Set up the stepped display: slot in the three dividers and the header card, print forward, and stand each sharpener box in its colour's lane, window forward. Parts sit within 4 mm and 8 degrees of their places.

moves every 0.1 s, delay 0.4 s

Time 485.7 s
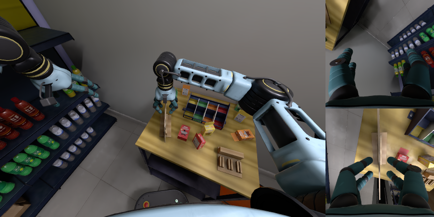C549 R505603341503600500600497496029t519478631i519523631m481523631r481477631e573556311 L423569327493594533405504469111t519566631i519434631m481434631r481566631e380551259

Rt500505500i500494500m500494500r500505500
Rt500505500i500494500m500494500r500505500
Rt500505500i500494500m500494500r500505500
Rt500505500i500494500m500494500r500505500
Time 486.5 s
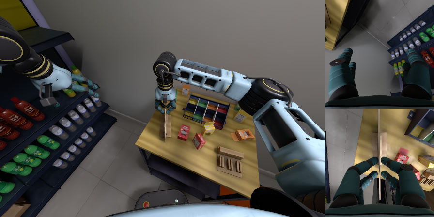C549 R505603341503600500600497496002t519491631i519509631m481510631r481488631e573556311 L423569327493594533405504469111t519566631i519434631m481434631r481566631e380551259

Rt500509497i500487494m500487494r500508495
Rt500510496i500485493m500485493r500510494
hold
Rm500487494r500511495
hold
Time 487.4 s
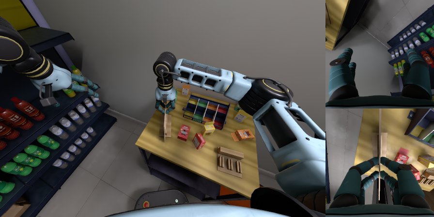C549 R505603341503600500600497496000t519493631i519507632m481506631r481492631e573556311 L423569327493594533405504469111t519566631i519434631m481434631r481566631e380551259

R501484499
R502477499500502500500
R505470500500506500500
R512466503500513500500e505478499 Le501500502
R519463507500520500500e509473498
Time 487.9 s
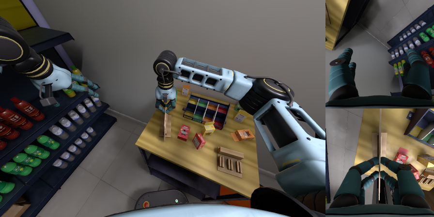C549 R505601341503600500600497496000t519493631i519507632m481506631r481492631e574556311 L423569327493594533405504469111t519566631i519434631m481434631r481566631e380551258

R529465512500528500500e518469494
R538467515501534500500e522471492
R545471519501538500500
R549475520501540500500
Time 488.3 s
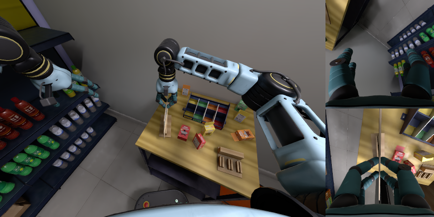C549 R507591342502600500599497484000t519493631i519507632m481506631r481492631e575549311 L423569327494594533405504469111t519566631i519434631m481434631r481566631e380551258

R551480522501540500500
R552483522501540500500
R552486523501540500500
R552487523501540500500
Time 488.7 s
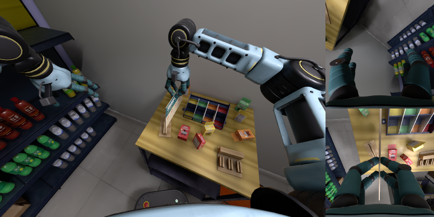C549 R520581348502600500584498446000t519493631i519507632m481506631r481492631e583541308 L423569327494594534405504469111t519566631i519434631m481434631r481566631e380551259

R553490523501540500500
R553492523501540500500
R553495524501540500500
R552497524501540500500
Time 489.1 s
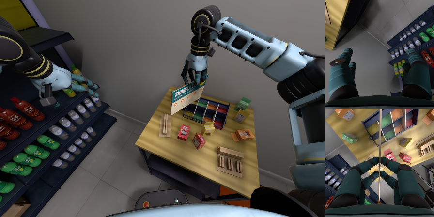C549 R537576356501600499552499415000t519493631i519507632m481506631r481492631e590540305 L423569327494594533405504469111t519566631i519434631m481434631r481566631e380551258

R550502523501538499500
R546506521500536499500
R538510517500531499500
R528512513501525500500
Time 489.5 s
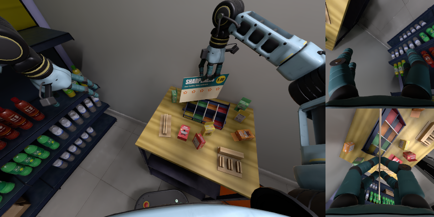C549 R554574364500600500509500400000t519493631i519507632m481506631r481492631e594539302 L423569327493594533405504469111t519566631i519434631m481434631r481566631e380551258

R518510508501517500500
R510508504501511500500
hold
hold
